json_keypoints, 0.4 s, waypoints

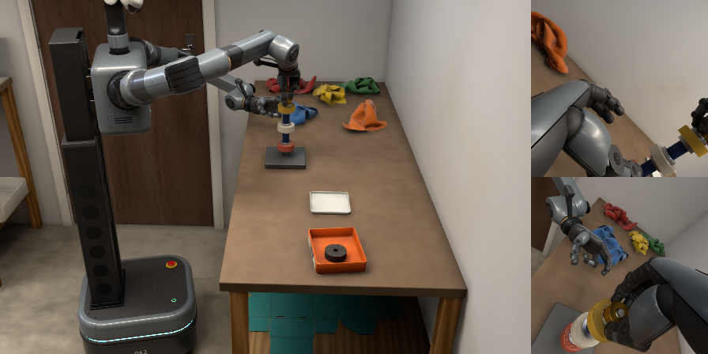R 580 -166 234, 1 0 -100, 40 92 0, 25, tips 17 26 123, 25 67 125, 6 68 124, -13 40 59. L 573 -12 126, 7 -100 0, -100 -7 0, 68, tips 16 -4 123, 27 -89 125, 6 -89 124, -13 -41 66. Camera 187 -1934 934, 16 86 -48, 98 -18 0
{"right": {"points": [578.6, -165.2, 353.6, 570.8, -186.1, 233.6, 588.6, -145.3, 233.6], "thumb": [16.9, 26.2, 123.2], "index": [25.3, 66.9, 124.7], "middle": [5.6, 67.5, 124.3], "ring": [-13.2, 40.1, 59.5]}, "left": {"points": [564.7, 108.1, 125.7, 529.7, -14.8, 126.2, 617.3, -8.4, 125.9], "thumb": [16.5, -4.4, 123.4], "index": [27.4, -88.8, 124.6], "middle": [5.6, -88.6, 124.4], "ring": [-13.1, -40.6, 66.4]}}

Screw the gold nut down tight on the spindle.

{"right": {"points": [578.9, -165.9, 352.3, 565.7, -172.2, 232.3, 592.5, -159.6, 232.3], "thumb": [19.1, 45.1, 118.0], "index": [24.4, 56.1, 121.5], "middle": [5.6, 58.3, 121.1], "ring": [-13.3, 41.9, 56.3]}, "left": {"points": [565.2, 107.6, 125.6, 530.5, -15.3, 126.0, 617.5, -8.9, 125.7], "thumb": [16.7, -5.0, 123.4], "index": [27.7, -89.0, 124.5], "middle": [5.6, -89.3, 124.4], "ring": [-13.3, -40.6, 66.5]}}
